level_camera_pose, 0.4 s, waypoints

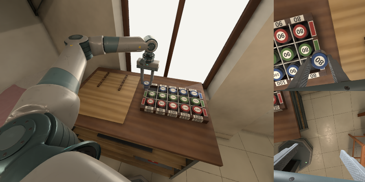R 517 295 67, 0 100 0, 82 0 -57, 128. L 65 463 567, 0 100 -1, -95 0 33, 50. Base. Head 35 43. Camera 579, 0 69 72, 100 0 0
R629574267500600500582500443128 L516616392500600499405500533050 B500500500 E500500

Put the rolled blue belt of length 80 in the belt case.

L528616398500600500406500467040
